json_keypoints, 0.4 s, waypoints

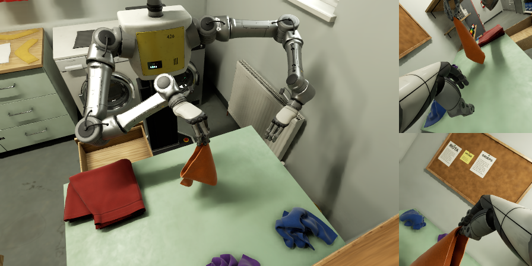R 641 -5 1167, 56 15 -82, 79 22 58, 0, tips 17 40 135, 25 54 136, 9 58 137, -11 51 131. L 592 375 992, 7 -16 -98, -42 89 -17, 50, tips 13 -18 134, 25 -84 135, 7 -84 135, -11 -84 132. Base. Camera 1065 -230 1748, -59 29 -75, 39 92 5
{"right": {"points": [574.0, -23.0, 1265.2, 633.0, -7.0, 1161.4, 648.8, -2.7, 1173.0], "thumb": [16.6, 39.7, 135.3], "index": [25.0, 53.5, 135.5], "middle": [8.9, 57.6, 136.6], "ring": [-11.1, 51.0, 131.0]}, "left": {"points": [583.1, 393.9, 1109.9, 577.2, 406.1, 985.6, 606.5, 343.8, 997.8], "thumb": [13.1, -17.7, 134.4], "index": [24.8, -83.8, 135.3], "middle": [6.6, -83.7, 135.3], "ring": [-11.3, -84.4, 131.6]}, "base": [0.0, 0.0, 0.000]}

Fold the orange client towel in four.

{"right": {"points": [573.8, -27.6, 1267.0, 630.2, -6.0, 1162.9, 645.6, -0.3, 1174.3], "thumb": [23.4, 85.8, 109.7], "index": [18.2, 28.4, 122.8], "middle": [5.4, 42.0, 128.1], "ring": [-11.1, 50.9, 131.0]}, "left": {"points": [590.5, 394.6, 1108.1, 577.7, 403.4, 984.1, 609.6, 342.2, 996.3], "thumb": [12.9, -17.5, 134.3], "middle": [6.6, -84.1, 135.2], "ring": [-11.3, -84.5, 131.6]}, "base": [-0.3, 0.0, 0.000]}
